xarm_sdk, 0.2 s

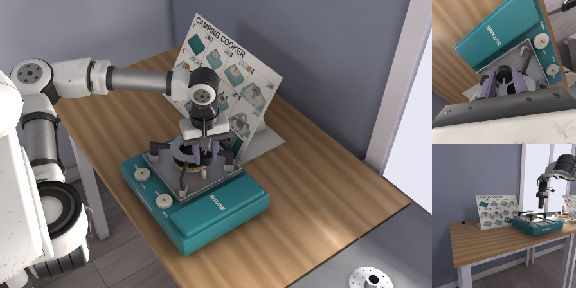R 626 201 184, 1 1 -100, -99 17 -1, 33. Base. Camera 294 -622 1089, 29 66 -70, 91 -41 -1
arm.set_servo_cartesian([625.6, 201.1, 183.8, -179.7, 0.5, -99.5])
arm.set_gripper_position(253)
base.move(0.0, 0.0, 0.0)

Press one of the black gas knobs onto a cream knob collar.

arm.set_servo_cartesian([590.8, 201.6, 183.8, -179.9, 0.1, -90.0])
arm.set_gripper_position(177)
base.move(0.1, 0.0, 0.0)
